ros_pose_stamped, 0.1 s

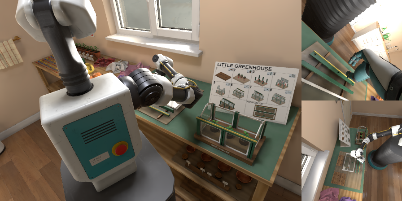R 427 -405 891, 29 9 -95, -33 94 -1, 25, tips 15 27 124, 24 67 125, 7 67 125, -10 40 66, -22 39 60. Base. Camera -460 14 1555, 74 -34 -58, -49 -86 -13
pose: {position: {x: 0.4267, y: -0.4052, z: 0.8913}, orientation: {x: -0.165, y: 0.974, z: 0.021, w: 0.154}}
gripper: {position: 0.0251}
thumb: {thumb_x: 0.0151, thumb_y: 0.0269, thumb_z: 0.1243}
index: {index_x: 0.0237, index_y: 0.0668, index_z: 0.1252}
middle: {middle_x: 0.0066, middle_y: 0.0672, middle_z: 0.1249}
ring: {ring_x: -0.0096, ring_y: 0.0402, ring_z: 0.0656}
little: {little_x: -0.0216, little_y: 0.0390, little_z: 0.0596}
base: {forward: 0.0000, left: 0.0000, turn_left: 0.000}

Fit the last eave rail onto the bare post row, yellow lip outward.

pose: {position: {x: 0.4351, y: -0.4049, z: 0.8504}, orientation: {x: -0.153, y: 0.977, z: 0.013, w: 0.148}}
gripper: {position: 0.0255}
thumb: {thumb_x: 0.0153, thumb_y: 0.0263, thumb_z: 0.1246}
index: {index_x: 0.0235, index_y: 0.0666, index_z: 0.1259}
ring: {ring_x: -0.0096, ring_y: 0.0402, ring_z: 0.0657}
little: {little_x: -0.0215, little_y: 0.0391, little_z: 0.0597}
base: {forward: 0.0002, left: 0.0001, turn_left: 0.000}
